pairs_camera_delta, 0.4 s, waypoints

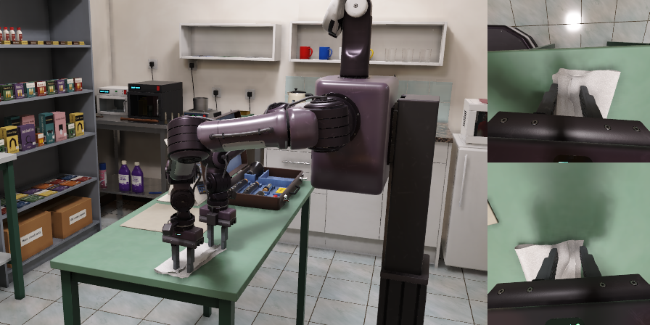R -85 262 1611, -2 97 23, 90 11 -41, 35. L -175 300 1445, -2 97 23, -90 -12 41, 36. Base. Camera 650, 2 -97 -23

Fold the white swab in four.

R: position x=+0 y=+2 z=+0 rotation rx=+0.0 ry=-0.1 rz=+0.0 grip=-13 | L: position x=+0 y=+1 z=+1 rotation rx=+0.0 ry=+0.0 rz=-0.1 grip=-14 | base forward=+0 left=+0 turn_left=+0.0
